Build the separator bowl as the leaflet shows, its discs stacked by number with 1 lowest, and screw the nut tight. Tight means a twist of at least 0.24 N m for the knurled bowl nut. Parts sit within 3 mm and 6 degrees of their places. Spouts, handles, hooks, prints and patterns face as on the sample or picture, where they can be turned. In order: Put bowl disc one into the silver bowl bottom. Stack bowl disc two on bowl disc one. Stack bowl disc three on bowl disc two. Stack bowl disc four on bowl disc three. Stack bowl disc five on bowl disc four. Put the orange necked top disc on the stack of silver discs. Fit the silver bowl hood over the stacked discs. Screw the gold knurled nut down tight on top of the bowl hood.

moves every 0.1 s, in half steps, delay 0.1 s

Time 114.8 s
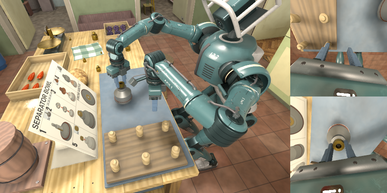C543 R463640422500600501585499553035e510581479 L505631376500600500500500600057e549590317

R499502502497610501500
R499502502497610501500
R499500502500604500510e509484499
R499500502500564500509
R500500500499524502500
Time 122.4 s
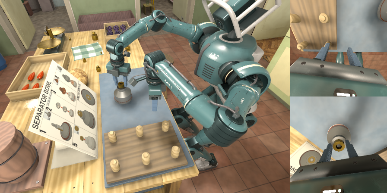C543 R463641423500600500595500468044e512578479 L505631376500600500500500600057e549590317

hold
hold
hold
R500502500500454500500
R500500500500408500500
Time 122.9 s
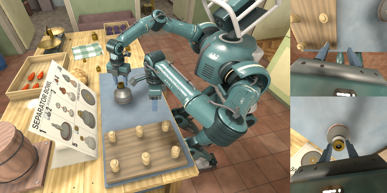C543 R463640423500600500598500480044e511578479 L505631376500600500500500600057e549590317

R500500500500390500500e496510507
R498500499499390502500
R500500500499390502500
R500502500500388500500e496512505
R500500500502388501500
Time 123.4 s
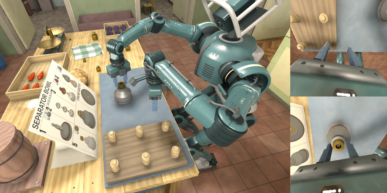C543 R463641423500600500568500573044e510582481 L505631376500600500500500600057e549590317

R500500500502388501500
R500500500500390500500e497510503
R499500502500390500500
R500498500500388500500
R500500500500388500500e497508503
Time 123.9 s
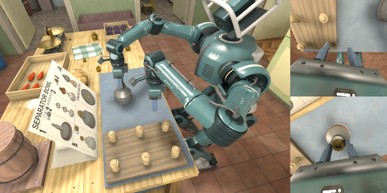C543 R463640423500600500473500596044e509585482 L505631376500600500500500600057e549590317

R500502500499388502500
R500500500499388502500
R500500500502388501500e499508497
R500500500502390501500
R501500498500390500500
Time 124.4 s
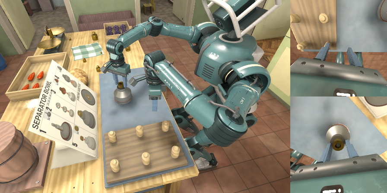C543 R463640423500600500404500526044e508587482 L505631376500600500500500600057e549590317

R500500500500388500500e499504502
R500500500499388502500
R500500500499388502500
R500502500502388501500
R500500500502388501500e499506497
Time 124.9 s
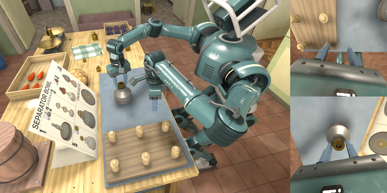C543 R463641423500600500428500431044e507590483 L505631376500600500500500600057e549590317

R500498500500388500500
R500500500500390500500e500502500
R500502500499390502500
R500500500499388502500
R499500502500388500500e498506499
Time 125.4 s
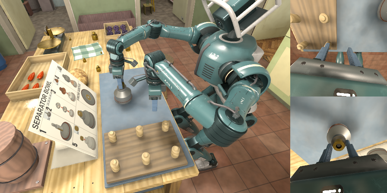C543 R463641423500600500522500402044e507591483 L505631376500600500500500600057e549590317

R500500500500396500500
R500500500499436502500
R500500500500476500500
R498500499500496500500
R501500498500500500481
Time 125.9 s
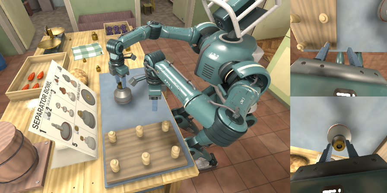C543 R462641423500600500566500425044e507592483 L505631376500600500500500600057e549590317

hold
hold
hold
hold
hold
R497500501500546500500
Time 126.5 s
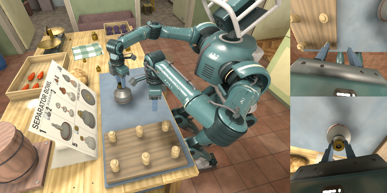C543 R463641422500600500566500425034e507592483 L505631376500600500500500600057e549590317

R497500501500592500500e502492501
R497500501500610500500
R497500501500612500500
R499500502500612500500e501492498
R499500502501614498500
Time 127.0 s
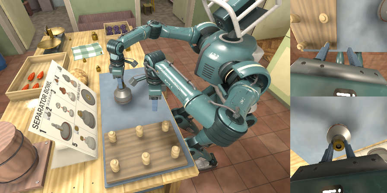C543 R463641422500600500479500402034e507590483 L505631376500600500500500600057e549590317

R499500502499614497500e503490499
R499500504498614499500
R499500502499614497500
R499500502499612497500e503490499
R499500502498612499500
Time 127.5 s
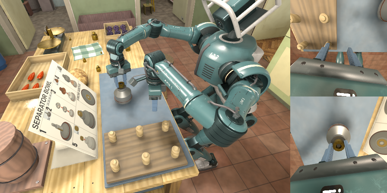C543 R463641422500600500405500468034e508588482 L505631376500600500500500600057e549590317

R499500504498612499500
R499500504498612499500
R499500502498614499500e503488499
R499500502499614497500
R501500503498612499500
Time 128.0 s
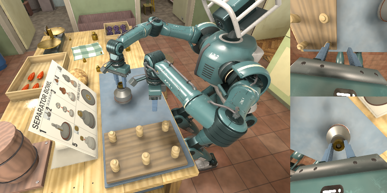C543 R462641422500600500424500565034e508586482 L505631376500600500500500600057e549590317

R501500503498612499500e503486503
R499500502498612499500
R500502500498614499500
R502500501498614499500e504488501
R502500501498612499500
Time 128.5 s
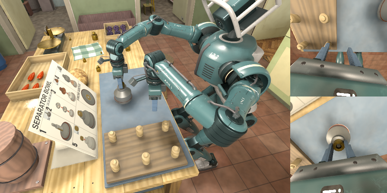C543 R462641423500600501516499599034e509583481 L505631376500600500500500600057e549590317

R502500501498612499500
R500500500498612499500e506486500
R500500500497612501500
R500500500497612501500
R500500500497614501500e504486499
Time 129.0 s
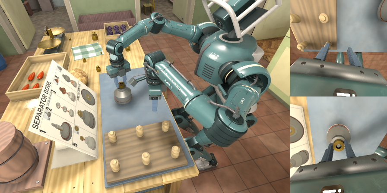C543 R463641423501600500593499538034e510581480 L505631376500600500500500600057e549590317

R500500500499614502500
R500500500499604502510
R500500500499566502509e505488497
R500500500499526502500
hold
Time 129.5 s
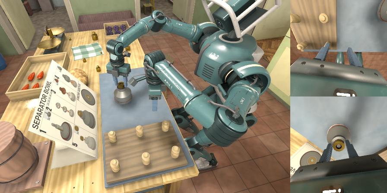C543 R463641423500600500595500468043e512578479 L505631376500600500500500600057e549590317

hold
hold
R500500500500454500500
R500500500500410500500
R500500500500392500500e494510504
R500500500500392500500
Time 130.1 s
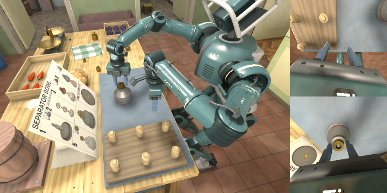C543 R463641423500600500600500509043e511580480 L505631376500600500500500600057e549590317

R500500500500390500500
R500502500500390500500e496512505
R498500499499392502500
R500500500499392502500
R500500500502392501500e499510504
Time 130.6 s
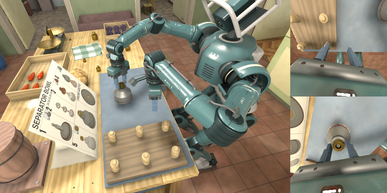C543 R462641423500600500546500589043e509583482 L505631376500600500500500600057e549590317

R500500500502390501500
R501500498500390500500
R500500500500392500500e497508501
R499500502499390502500
R500498500499390502500
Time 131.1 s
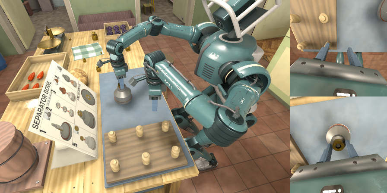C543 R462641423500600500449500586043e508586482 L505631376500600500500500600057e549590317

R500500500500390500500e498506499
R500502500502392501500
R500500500502392501500
R500500500500390500500e497508501
R500500500499390502500
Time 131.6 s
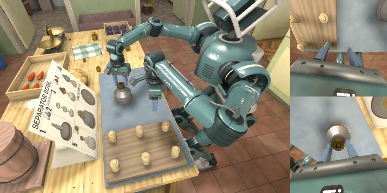C543 R463641423500600500400500503043e508588482 L505631376500600500500500600057e549590317

R500500500499390502500
R500500500502392501500e500508500
R500500500502392501500
R500500500500392500500e500502500
R500500500500390500500
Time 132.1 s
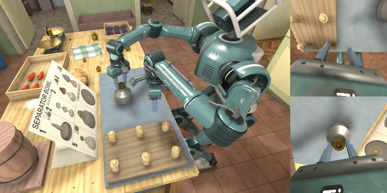C543 R463641423500600500444500417043e507590483 L505631376500600500500500600057e549590317

R500500500499390502500
R500500500499398502500
R499500502500436500500
hold
R501500498500496500500
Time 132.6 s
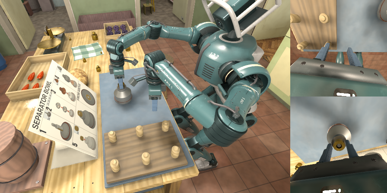C543 R463641423500600500520500402043e507592483 L505631376500600500500500600057e549590317

R501500498500500500482e503492499
hold
hold
hold
hold
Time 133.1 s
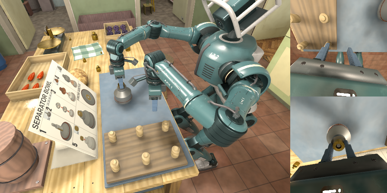C543 R463641422500600500520500402035e507591483 L505631376500600500500500600057e549590317

hold
R499500502500546500500
R499500502500592500500
R499500502500610500500e501492498
R499500502501612498500
R499500502501612498500
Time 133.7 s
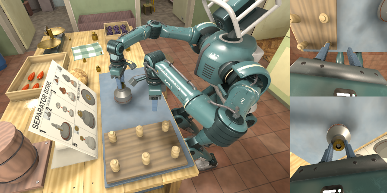C543 R463641422500600500459500409035e507590483 L505631376500600500500500600057e549590317

R499500502499612497500e503490499
R499500502499614497500
R499500502501614498500
R499500502501612498500e503492499
R499500502501612498500
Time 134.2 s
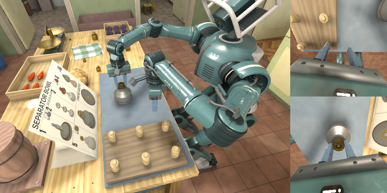C543 R463641422500600500401500488035e508588482 L505631376500600500500500600057e549590317

R499500502499612497500
R499500502499608497500e503490497
R501502503499582497500
R501506503499556497500
R499508502499544497500
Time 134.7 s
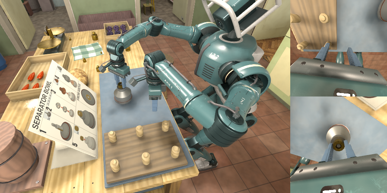C543 R462641422499600500427499569035e508586482 L505631376500600500500500600057e549590317

R499512502499540497500
R499512502498540499500
R501512503498540499500
R501512503499540497500
R501512503499540497500e501496503
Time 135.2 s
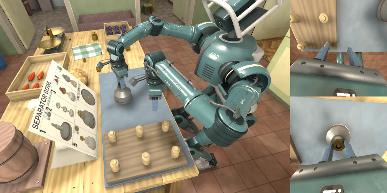C543 R462641422499600501457499590035e508586482 L506631376500600500500500600057e549590317

R501512503499538497500
R501512503499538497500
R501512503499540497500
R501512503499540497500
R501512503499540497500
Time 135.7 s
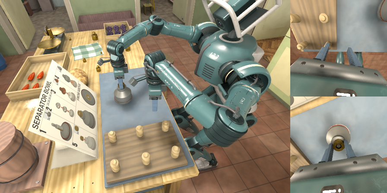C543 R462641422499600501492499600035e509585481 L506631376500600500500500600057e549590317

R501512503499540497500
R501512503496540499500e499498504
R501512503496538499500e499496504
R499512502499538497500e500500500
R499512502499540497500
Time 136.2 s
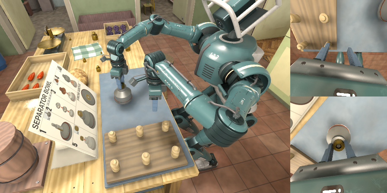C543 R462641422499600501528500596035e509583481 L506631376500600500500500600057e549590317

R499512502498540499500
R501512503498540499500
R499512502498540499500
R499512502498538499500
R500512500498540499500
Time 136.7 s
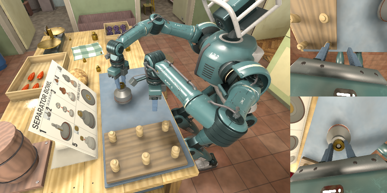C543 R462641422500600500560500580035e509583481 L506631376500600500500500600057e549590317

R500512500498540499500e502494501
R499512502498540499500
R500500500500494500500
hold
hold
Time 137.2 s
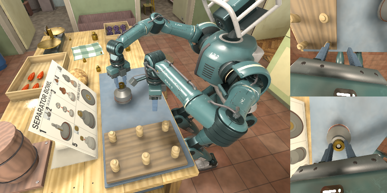C543 R462641423500600500572500569035e510582481 L505631376500600500500500600057e549590317

R501500498
hold
R501502498
R501506498500498500500
R501510498500500500500
R501512498500506500500
R501512498500510500500
R501512498500514500500
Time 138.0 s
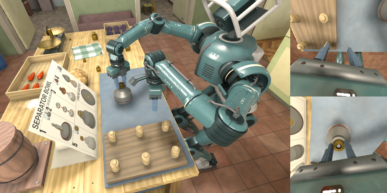C543 R462641423500600500572500569035e510582481 L506631376500600500500500600057e549590317

R501512498500516500500
hold
hold
R500506500499506497517
R500502500
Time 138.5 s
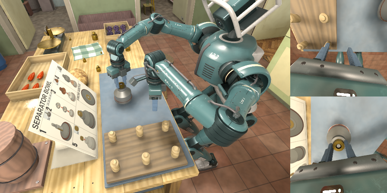C543 R462641423499600500575500566035e510582481 L506631376500600500500500600057e549590317

R498500499
R500496500500504500500
hold
hold
hold
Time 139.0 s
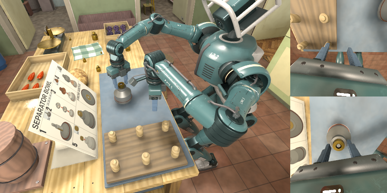C543 R462641422500600500577500564052e510582481 L505631376500600500500500600057e549590317

hold
R500492500
R499478502
R498452506
R499430515
R498426537
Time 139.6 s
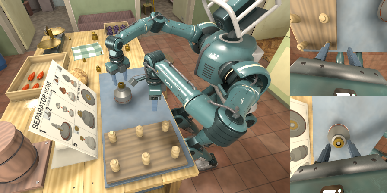C543 R462632424500600500577500564052e511579481 L505631376500600500500500600057e549590317

R496436564
R492460584e508474566
R492482590e508482572
R494496582e506492565
R495500566e508498553
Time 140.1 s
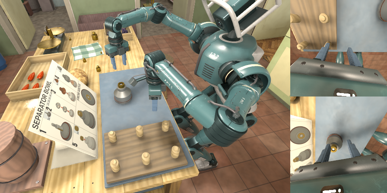C543 R461623444500600500577500564052e513573498 L505631376500600500500500600057e549590317

R497500543
R498500520
R498500506
R499500502
hold
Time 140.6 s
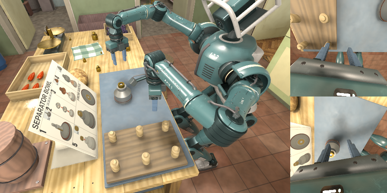C543 R460623450500600500577500564052e514573502 L505631376500600500500500600057e549590317

hold
hold
hold
hold
hold
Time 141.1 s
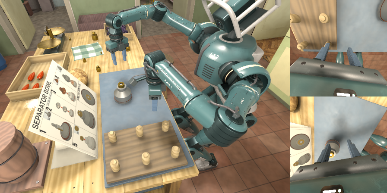C543 R460623450500600500577500564052e514573502 L505631376500600500500500600057e549590317

hold
hold
hold
hold
hold
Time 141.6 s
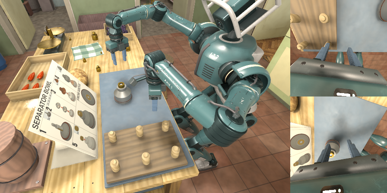C543 R460623450500600500577500564052e514573502 L505631376500600500500500600057e549590317

done
